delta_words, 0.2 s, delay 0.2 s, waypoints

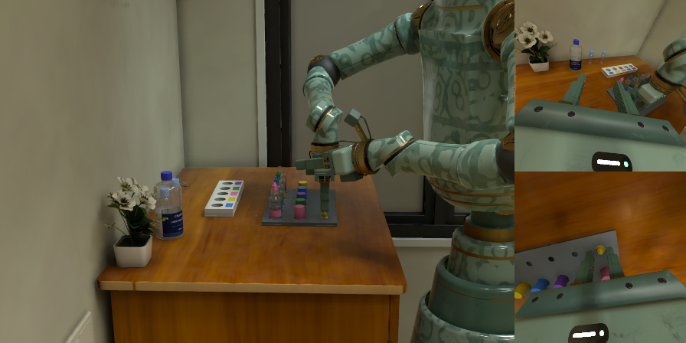R 154 474 1506, 1 100 0, -11 0 -99, 24. L 104 322 1322, -76 21 62, 63 1 77, 52. Base. Camera 520, -1 25 97, 100 2 0

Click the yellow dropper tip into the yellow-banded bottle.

R left 1 down 9 tipaway 0 L right 0 B500500500
